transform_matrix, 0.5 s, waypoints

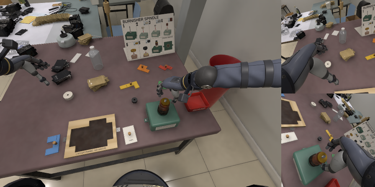R 476 -110 212, 0 1 -100, 64 77 0, 50, tips 15 14 124, 24 79 125, 6 79 126, -10 40 66, -22 39 60. L 521 420 308, 18 -38 -91, -90 -43 0, 96, tips 15 12 123, 21 -106 124, 4 -106 125, -13 -107 122, -28 -104 102. Base. Head 2 53. Camera 125 1 711, 60 2 -80, 3 -100 0
right matrix: -0.770 0.638 -0.001 0.476 0.638 0.770 0.005 -0.110 0.004 0.003 -1.000 0.212; gripper: 0.050; thumb: 0.015 0.014 0.124; index: 0.024 0.079 0.125; middle: 0.006 0.079 0.126; ring: -0.010 0.040 0.066; little: -0.022 0.039 0.060
left matrix: 0.392 -0.902 0.180 0.521 -0.816 -0.431 -0.384 0.420 0.424 0.004 -0.906 0.308; gripper: 0.096; thumb: 0.015 0.012 0.123; index: 0.021 -0.106 0.124; middle: 0.004 -0.106 0.125; ring: -0.013 -0.107 0.122; little: -0.028 -0.104 0.102
base: 0.000 0.000 0.000
head: 0.027 0.931

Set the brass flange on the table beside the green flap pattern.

right matrix: -0.771 0.637 -0.001 0.474 0.637 0.771 0.003 -0.109 0.003 0.002 -1.000 0.191; thumb: 0.015 0.015 0.124
left matrix: 0.392 -0.902 0.180 0.520 -0.816 -0.431 -0.384 0.420 0.425 0.003 -0.905 0.308
head: 0.026 0.929
